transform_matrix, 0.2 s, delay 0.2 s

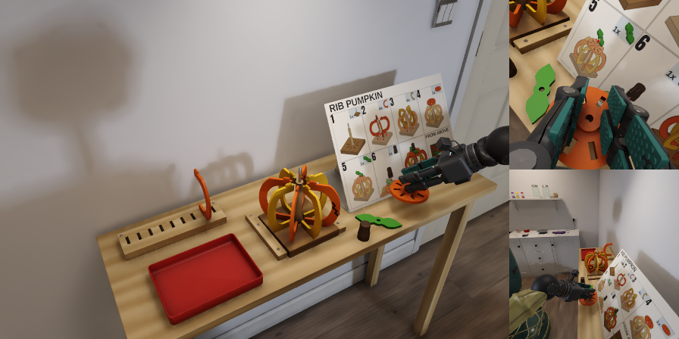R 668 -330 102, 67 37 -64, 47 -88 -1, 25. Camera 195 457 730, 69 -44 -58, -56 -83 -3
matrix: 0.567 0.475 0.673 0.668 0.300 -0.880 0.368 -0.330 0.767 -0.007 -0.642 0.102; gripper: 0.025

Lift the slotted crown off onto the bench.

matrix: 0.562 0.490 0.666 0.663 0.309 -0.872 0.381 -0.341 0.767 -0.008 -0.641 0.042; gripper: 0.000
